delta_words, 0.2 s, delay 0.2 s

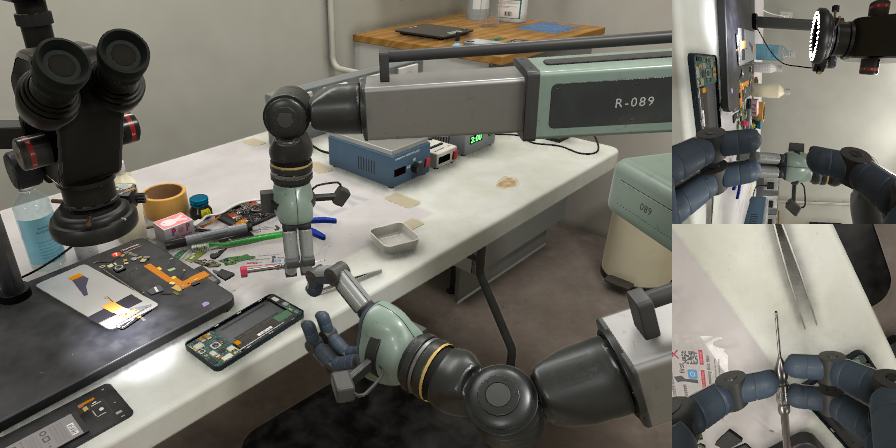R -78 470 760, -3 100 0, 22 0 -98, 4, tips 0 -12 129, 12 9 130, -12 9 130. L -43 384 544, -73 0 68, 0 -100 0, 30, tips 0 24 129, 12 -23 130, -12 -23 130. Camera 509, -2 46 89, 100 3 0

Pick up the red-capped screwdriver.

R left 10 up 30 near 77 tipaway 1 ccw 17 tipright 1 close 4t500504497i500496498m500496498 L right 0 close 1t500500500i500500500m500500500
